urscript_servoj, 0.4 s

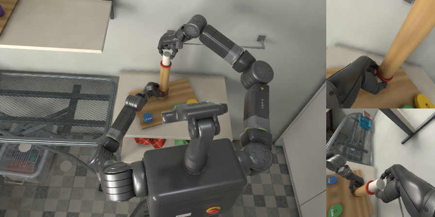R joints 105 24 -79 70 95 -71 -3, 603 -50 311, 0 -1 -100, 64 77 -1, 16, tips 15 26 124, 16 69 125, 6 45 62, -10 43 56, -22 42 51. L joints 41 15 -42 80 44 -36 58, 601 -44 48, 6 -83 -55, -100 -8 0, 16, tips 15 -25 124, 15 -69 126, 7 -45 63, -10 -43 56, -22 -42 51. Torso joints 243. Base. Camera -281 202 1217, 55 -16 -82, -20 -98 6
servoj([1.8328, 0.4157, -1.3784, 1.2261, 1.6578, -1.2354, -0.0470]) # right
rq_move(212) # right
set_thumb([0.015, 0.026, 0.124]) # right
set_index([0.016, 0.069, 0.125]) # right
set_middle([0.006, 0.045, 0.062]) # right
set_ring([-0.010, 0.043, 0.056]) # right
set_little([-0.022, 0.042, 0.051]) # right
servoj([0.7174, 0.2565, -0.7377, 1.4014, 0.7595, -0.6235, 1.0094]) # left
rq_move(212) # left
set_thumb([0.015, -0.025, 0.124]) # left
set_index([0.015, -0.069, 0.126]) # left
set_middle([0.007, -0.045, 0.063]) # left
set_ring([-0.010, -0.043, 0.056]) # left
set_little([-0.022, -0.042, 0.051]) # left
set_torso([0.243])
set_base([0.000, 0.000, 0.0000])

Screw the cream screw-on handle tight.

servoj([1.9809, 0.3425, -1.5771, 1.3841, 1.2972, -1.4031, 1.0472]) # right
rq_move(253) # right
set_thumb([0.021, 0.065, 0.107]) # right
set_index([0.022, 0.030, 0.107]) # right
set_ring([-0.010, 0.044, 0.055]) # right
servoj([0.7207, 0.2573, -0.7335, 1.4115, 0.7535, -0.6335, 1.0178]) # left
rq_move(252) # left
set_thumb([0.020, -0.065, 0.106]) # left
set_index([0.023, -0.027, 0.105]) # left
set_torso([0.240])
set_base([0.000, 0.000, -0.0001])
